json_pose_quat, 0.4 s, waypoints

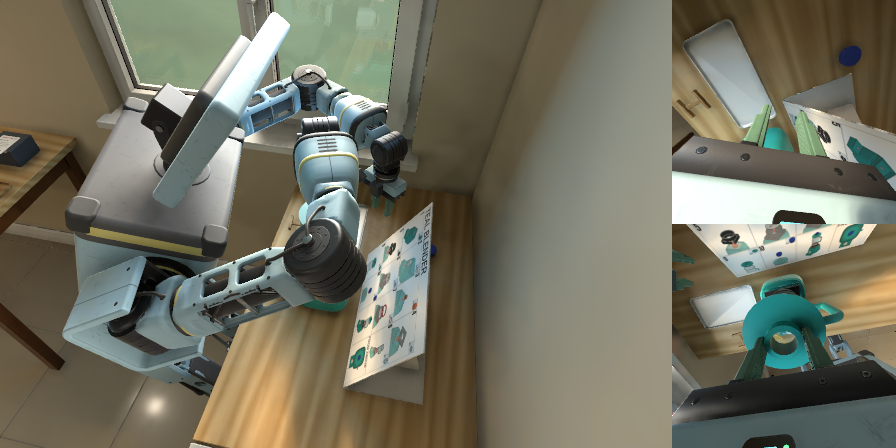R 350 51 326, 1 0 -100, -24 -97 -1, 49. L 521 197 179, 1 0 -100, 65 -76 0, 36. Base. Camera 337 -618 1005, 4 68 -74, 100 -5 1
{"right": {"position": [0.350, 0.051, 0.326], "rotation": [0.003, -0.992, 0.122, -0.004], "gripper": 0.049}, "left": {"position": [0.521, 0.197, 0.179], "rotation": [0.001, -0.939, -0.345, -0.004], "gripper": 0.036}, "base": [0.000, 0.000, 0.000]}

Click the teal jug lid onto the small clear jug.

{"right": {"position": [0.349, 0.050, 0.326], "rotation": [0.000, -0.992, 0.122, -0.001], "gripper": 0.066}, "left": {"position": [0.522, 0.197, 0.179]}}
